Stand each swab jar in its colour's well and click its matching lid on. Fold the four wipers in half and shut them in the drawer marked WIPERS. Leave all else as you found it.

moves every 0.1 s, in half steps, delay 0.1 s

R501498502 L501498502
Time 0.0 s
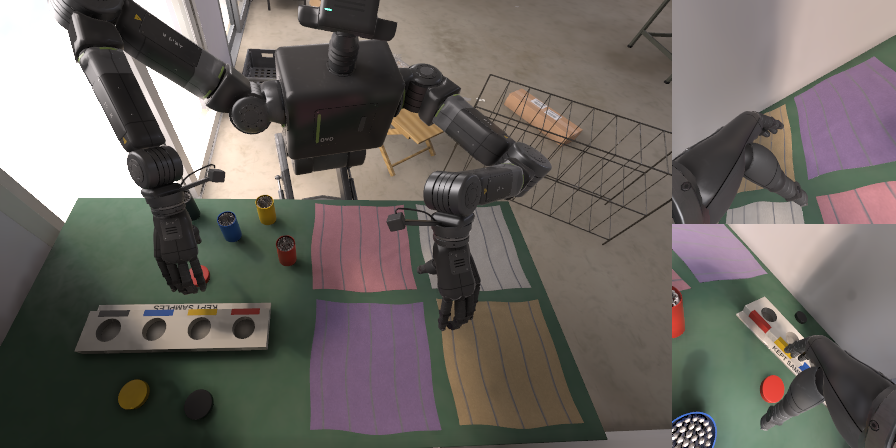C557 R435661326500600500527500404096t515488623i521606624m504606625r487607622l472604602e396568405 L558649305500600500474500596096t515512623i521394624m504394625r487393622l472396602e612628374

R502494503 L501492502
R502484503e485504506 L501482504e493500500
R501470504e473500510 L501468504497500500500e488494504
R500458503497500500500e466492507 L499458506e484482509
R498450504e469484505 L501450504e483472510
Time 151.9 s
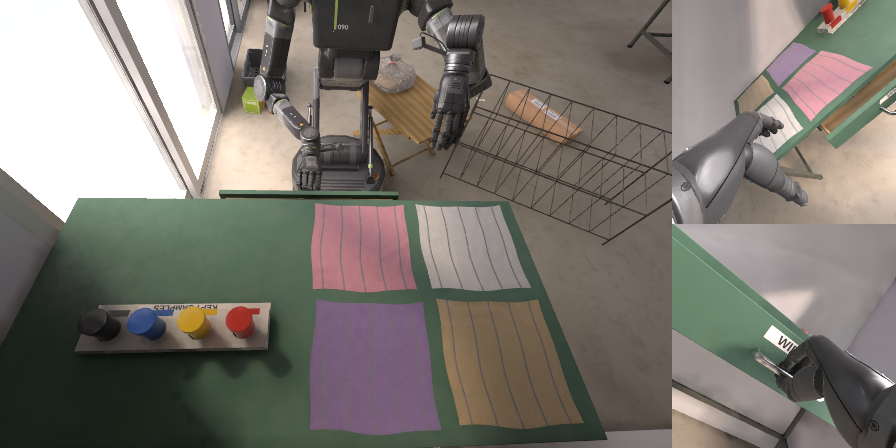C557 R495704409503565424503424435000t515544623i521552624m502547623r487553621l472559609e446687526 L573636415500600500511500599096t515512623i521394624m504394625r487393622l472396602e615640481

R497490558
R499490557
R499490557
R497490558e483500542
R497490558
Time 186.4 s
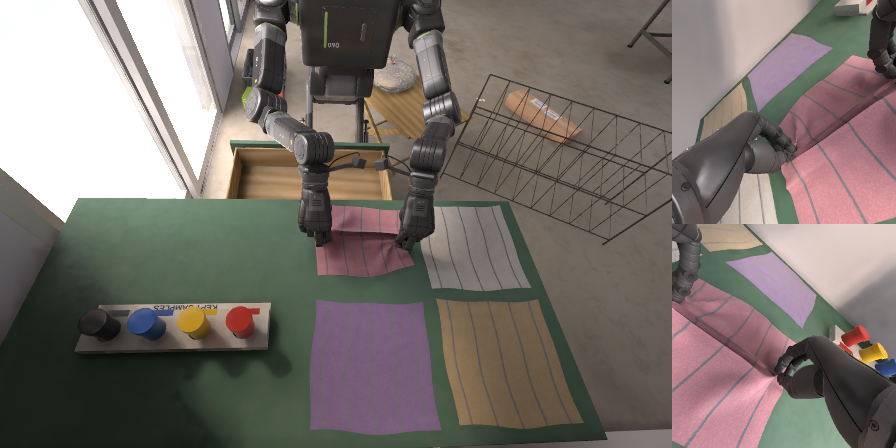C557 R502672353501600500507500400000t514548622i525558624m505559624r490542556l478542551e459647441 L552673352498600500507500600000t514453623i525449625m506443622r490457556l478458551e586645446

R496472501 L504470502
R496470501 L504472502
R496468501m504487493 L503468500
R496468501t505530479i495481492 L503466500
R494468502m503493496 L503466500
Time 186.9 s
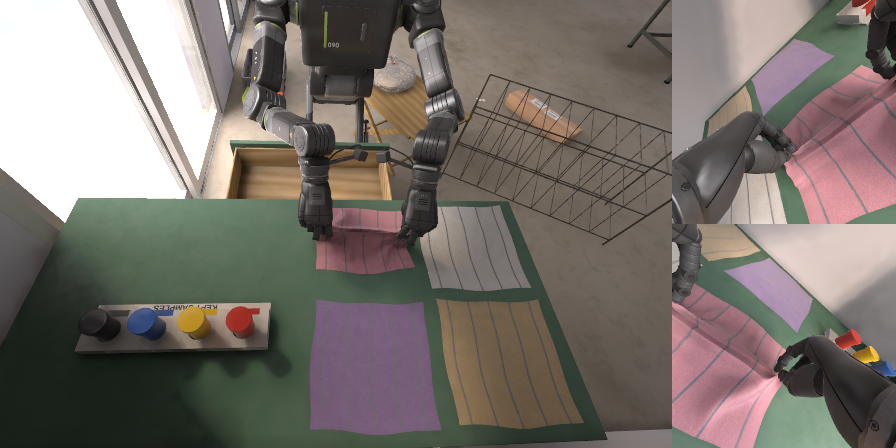C557 R502666353501600500507500400000t516554620i526559624m502550620r490543556l478542551e458644440 L552667352498600500507500600000t514453623i525449625m506443622r490457556l478458551e587642445

R496470501 L504470502
R496474501m502491496 L504472502
R497482502t503529480m500490495 L506478501
R497488502 L504486499
Rt503530480
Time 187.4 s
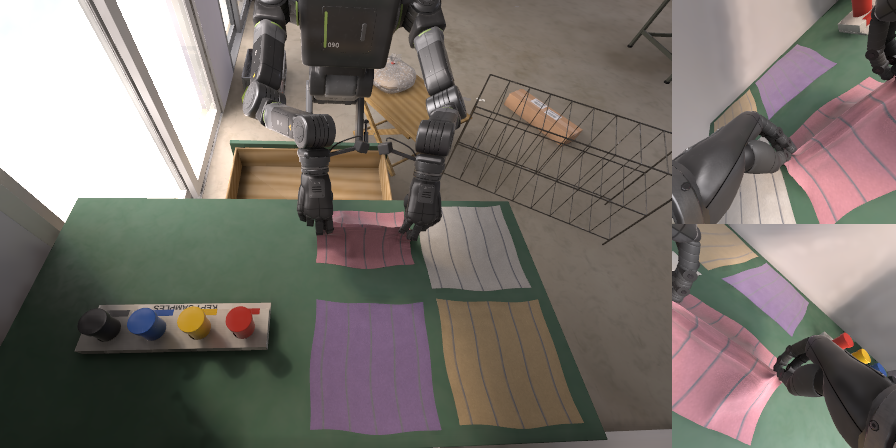C557 R502660353501600500507500400000t518555620i527560625m505551621r490543556l478542551e459641439 L552660352498600500507500600000t514453623i525449625m506443622r490457556l478458551e587639444

Rt504528481i494478491m502496498
hold
hold
Rt501527482i489481492m500495497
Ri488481492
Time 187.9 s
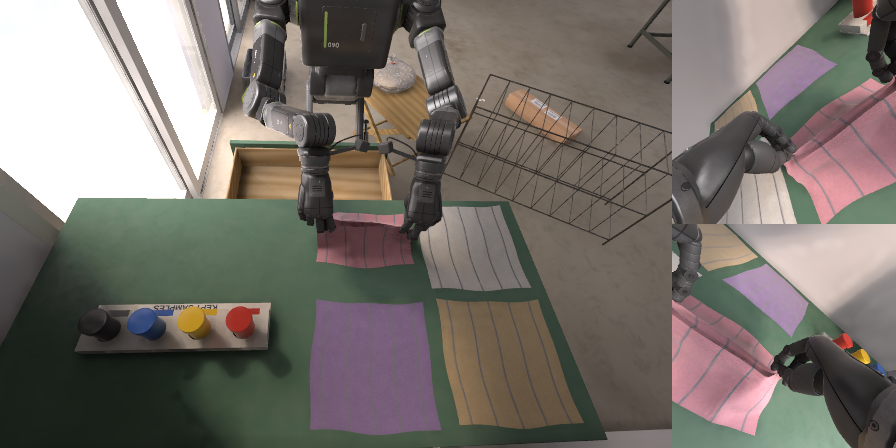C557 R502660353501600500507500400000t521559619i532559625m506546619r490543556l478542551e459641439 L553660352498600500507500600000t514453623i525449625m506443622r490457556l478458551e587639443

hold
Ri490477491m499495498
Ri493475490m500499501
Rt505526482i494473489m500498501 L504494502
R493490500i497470487 L506488501
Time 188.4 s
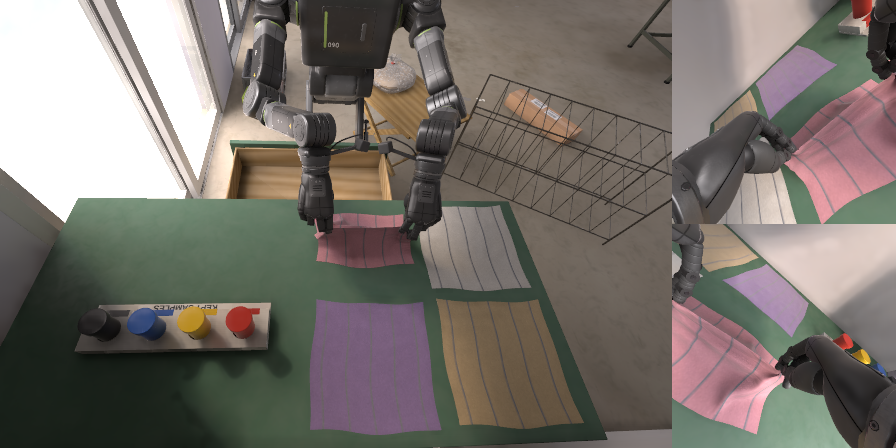C557 R502660353502600500508500400000t516564617i523565627m505541616r490543556l478542551e459641439 L552660352498600500507500600000t514453623i525449625m506443622r490457556l478458551e587639443

R493482500t506523484m500499500 L506480501
R496472501i496476490 L506472501
R500468503t507518486i497482492 L500468503
R500466503m500498499 L498464501
R500464503t506517487 L498464501
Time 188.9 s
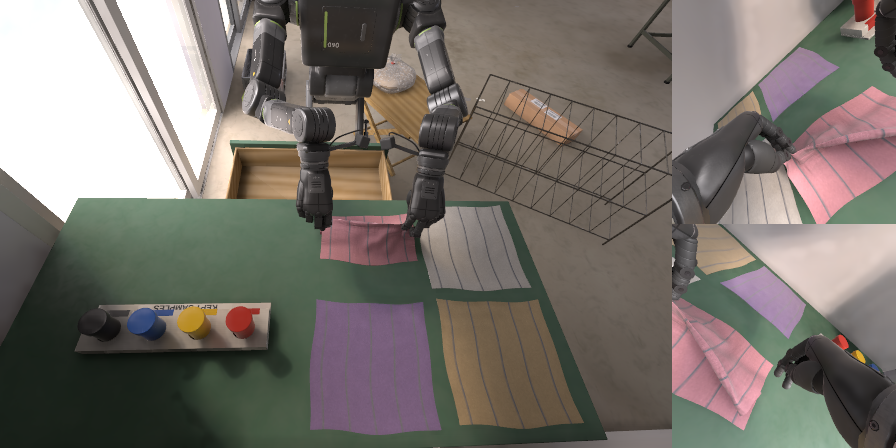C557 R502656353501600500507500400000t515569615i524552623m505541617r490543556l478542551e459639438 L553656352498600500507500600000t514453623i525449625m506443622r490457556l478458551e587637443

R501464502t504506492i496487494m500499500 L500464503
R500462503i496488495r500500501 L500462503
R500462503t503504495i497489496m500501501r499500499l500500499 L500462503
R500462503t502502499i499492496m499503502r499501498l500501498 L498462501
R500466503t501496504i500496497m499507504 L500464503
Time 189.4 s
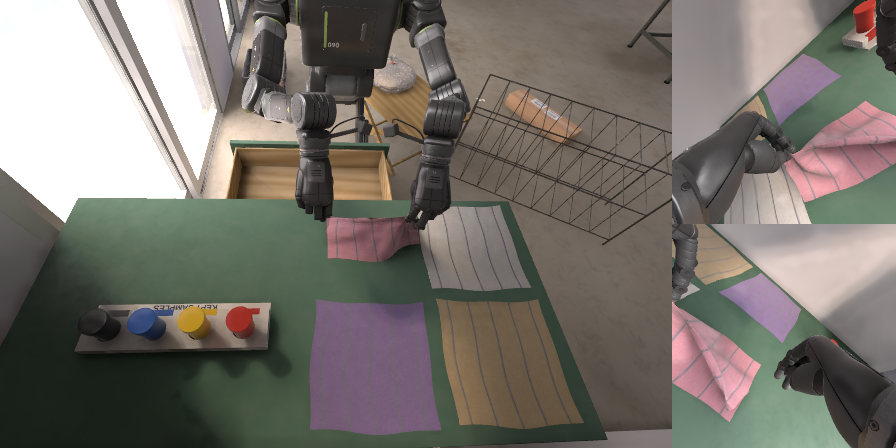C557 R502647353501600500507500400000t515568613i523550623m505540617r490543556l478542551e460634436 L553648352498600500507500600000t514453623i525449625m506443622r490457556l478458551e586632441

R501466502t499489507i501501499m499510505r500501498l500501498 L498466504
R501472502t499481510i502506502m500513506r500501498 L500472503
R500476503t498479510i502506502m500512505r500500501l500500501 L498478501
Ri501505501r500499503l501498503 L501486502
Rt496485506r500498505l501498504 L500492503
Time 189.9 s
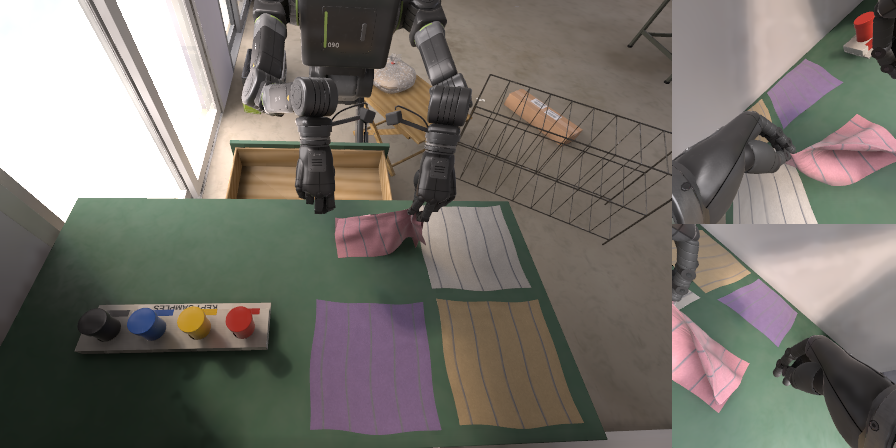C557 R502640353501600500507500400000t516562619i525552623m504548621r490544554l477543549e461629435 L553641352498600500507500600000t514453623i525449625m506443622r490457556l478458551e586628440

Ri501503501l501498504
Rr500499503
Ri502503501l501500502
R500496503t495484505r500500501
Rr500500501
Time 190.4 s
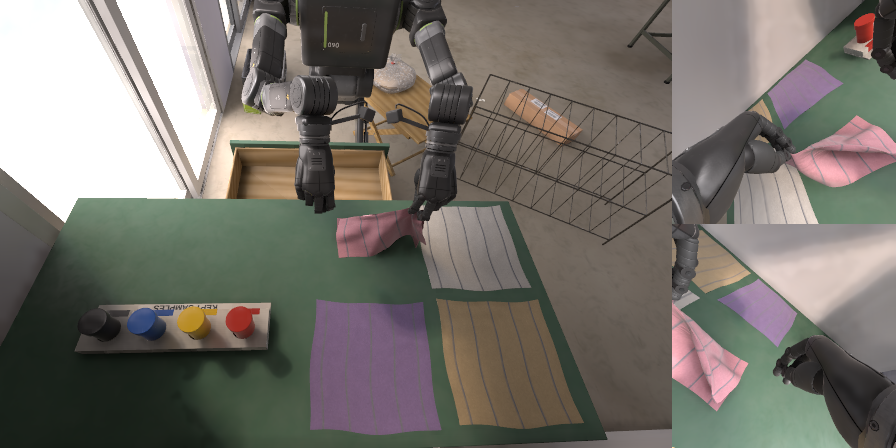C557 R502640353501600500507500400000t516561619i526553623m504549621r490542559l478540554e461629435 L553640352498600500507500600000t514453623i525449625m506443622r490457556l478458551e586628440

hold
Rt495486504i501503501
hold
hold
Rt494484505i502505502m499508503l500500501 L498496501
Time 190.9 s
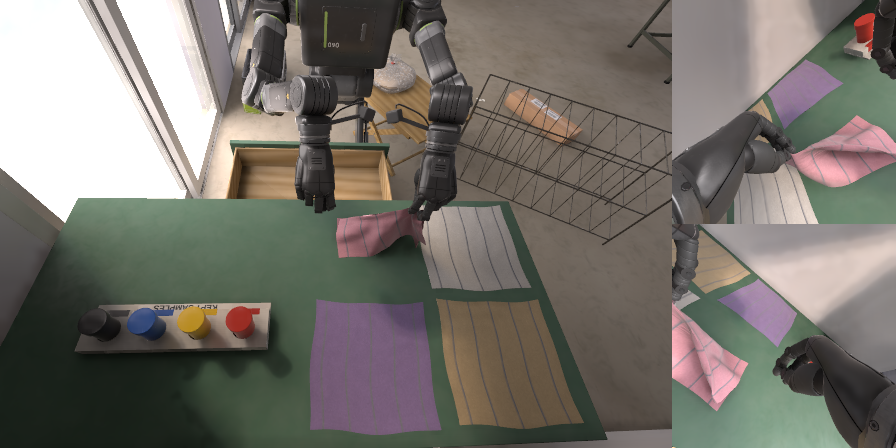C557 R502640353501600500507500400000t516559619i526553623m505549621r490542560l479541555e461629435 L553640352498600500507500600000t514453623i525449625m506443622r490457556l478458551e586628440

R500500503t494473507i503511503m499516505r500500502l501499502 L498492501
R498502504t495467506i503520502m499522504r500498504l501498503 L498488501
R496502505t496469503i501519500m500521502l500498503 L498484501
R496504505t499479500i499513500m501514500r500499503l500500502 L498480501
R496506505t501488499 L497476502
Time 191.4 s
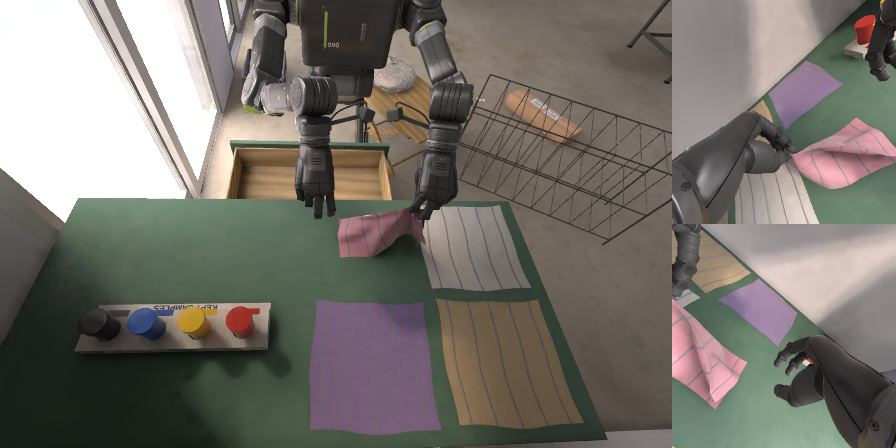C557 R501640353501600500507500400029t511527625i530572625m504570624r490540564l479539558e460630435 L553639352498600500507500600000t514453623i525449625m506443622r490457556l478458551e585626439

R495508506i497501500m501504500l500501501 L498472501
R493506507t502498500i497500500r500500501l500500501 L497470500
R495506506t502500500i497500500m501500500 L497472500
R495506506 L496474501
R496506505m501499501 L496478501
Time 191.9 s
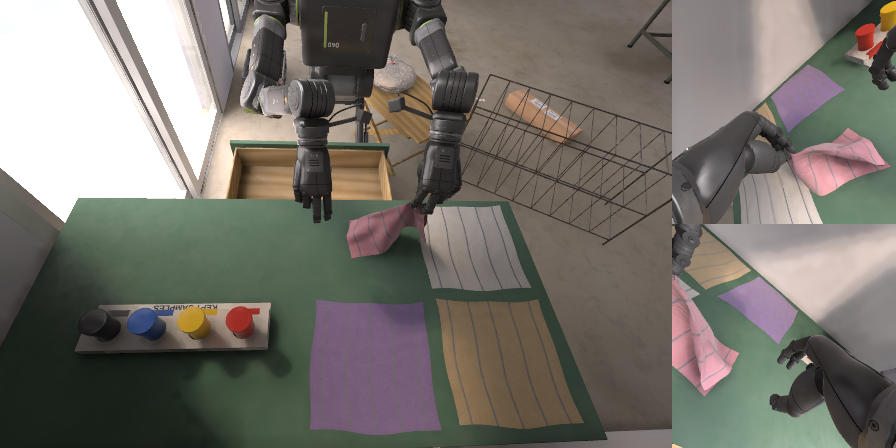C557 R500643354501600500507500400047t513516624i526577625m505578625r490540566l479539559e459632436 L552632351498600500507500600000t514453623i525449625m506443622r490457556l478458551e584622438

R496504505 L498482501
L498486501
R498498504t501500500i499499500
L500494503
R500498503
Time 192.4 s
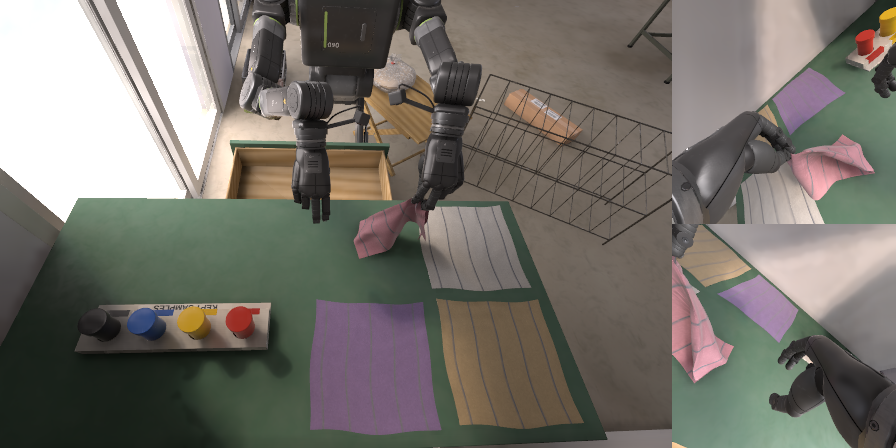C557 R500644355501600500507500400046t514516624i525577625m506577625r490540566l479539559e458633436 L552629351498600500507500600000t514453623i525449625m506443622r490457556l478458551e582619438

hold
L500498503
hold
hold
hold
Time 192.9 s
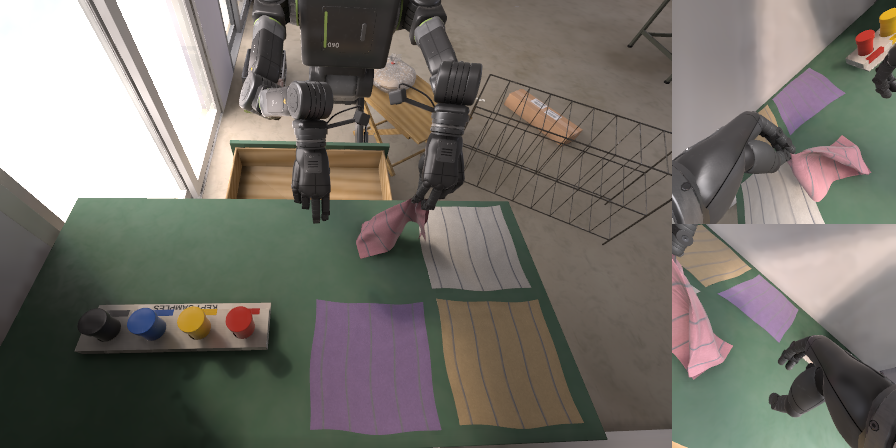C557 R500644355501600500507500400046t514516624i524577625m506577625r490540566l479539559e458633436 L552629351498600500507500600000t514453623i525449625m506443622r490457556l478458551e583619438

hold
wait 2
R501498504499502498500t501502500i500498500m500498500
R500500507498504497500t501501500i500499500m500499500
R501502512495508496500t501512498i499494499m500494498r500501499l500500499
R502502513494512495500t500502500i500498500m500498500r500501500l501500500
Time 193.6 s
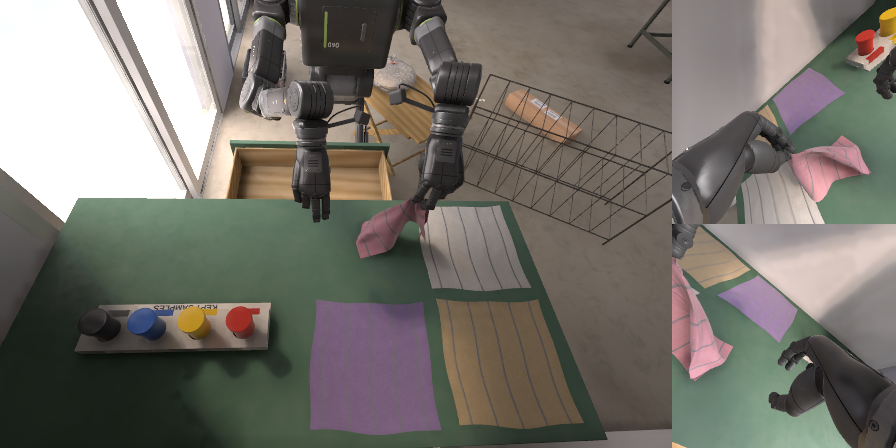C557 R500644356503600499505499400043t515518624i524575625m506575625r490540566l479539559e458634437 L552629351498600500507500600000t514453623i525449625m506443622r490457556l478458551e583619438

R506504518491518491500t500506500i500497500m500497500
R508504521489522488500t501517496i499491498m500491498r500500498l500500498e489532513
R510508527487526485500t500504500i500498500m500498500r500499500l499500500e480534514
R510508527484528484500t499493501i500503501m500503501l500500501e476530515
R509510530484528484500r500500501e476526515
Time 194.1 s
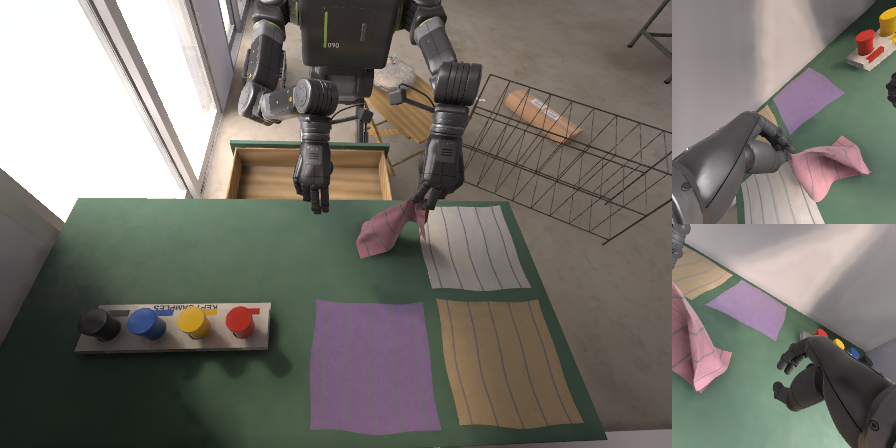C557 R502646360511599489487490401023t516531623i523568625m506568624r490540565l478539559e455642439 L552629351498600500507500600000t514453623i525449625m506443622r490457556l478458551e583619438

R512510531484528484500e479524512
R512510531486530483500e490526514
R512510531486530483500
R512510531486530483500
R512512531484528484500
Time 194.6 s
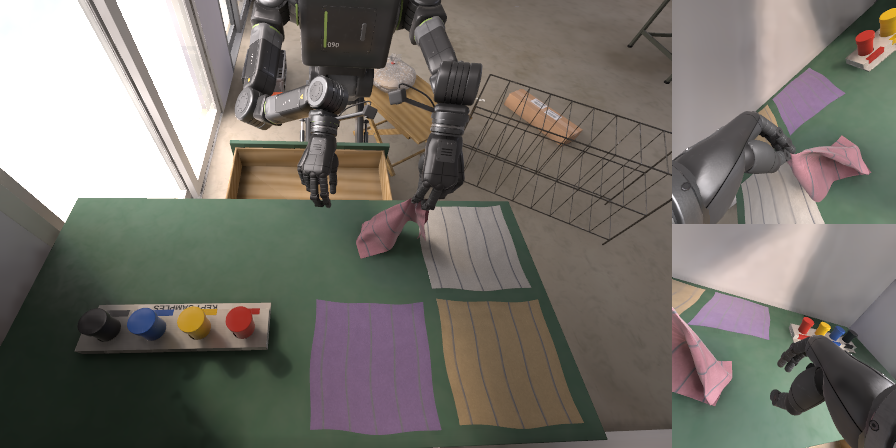C557 R505648366519594471461481410036t514521624i523572626m506572625r490540566l479539560e451649443 L552629351498600500507500600000t514453623i525449625m506443622r490457556l478458551e582619438

R513510528484530484500
R514510527485530486500
R517512524485530486500
R520512525484530484500
R520512520484530484500
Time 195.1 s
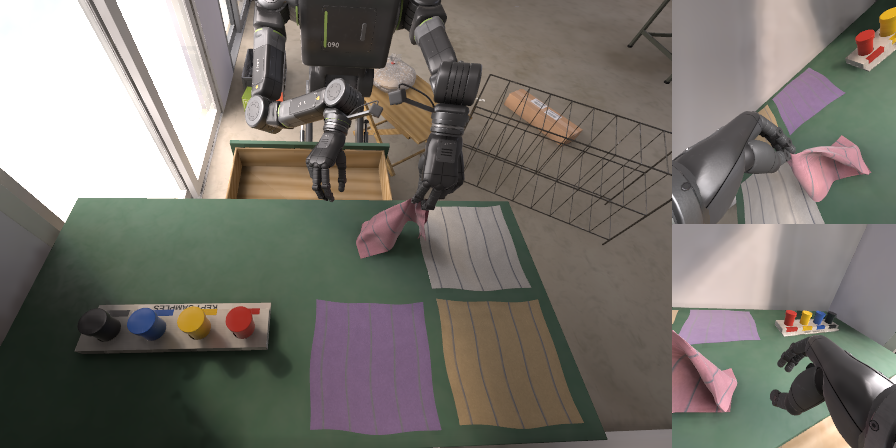C557 R509652372522586453437476426036t514521624i523572626m506572625r490540566l479539560e456657448 L552629351498600500507500600000t514453623i525449625m506443622r490457556l478458551e582619438

R521512519486530483500
R523512515484530484500
R528512515484530484500e537510510
R528512512484528484500e534500503
R529514509484530484500e532492497
